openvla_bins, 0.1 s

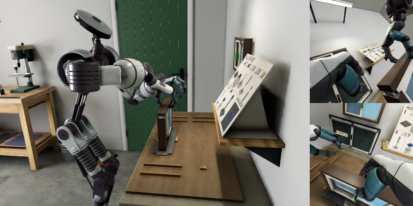R 63 7 1408, 3 83 56, 99 5 -14, 37, tips 21 30 153, 30 87 154, 6 87 154. L 172 -68 1552, 51 77 -38, -38 60 70, 27, tips 21 -34 153, 30 -82 155, 6 -82 154. Base. Camera 653, -4 -96 -28

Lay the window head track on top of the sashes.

128 130 129 128 128 126 48 128 128 128 128 128 128 128 128 128 128 128 128 128 128 128 58 128 128 128 128 128 128 128 128 128 128 128 128
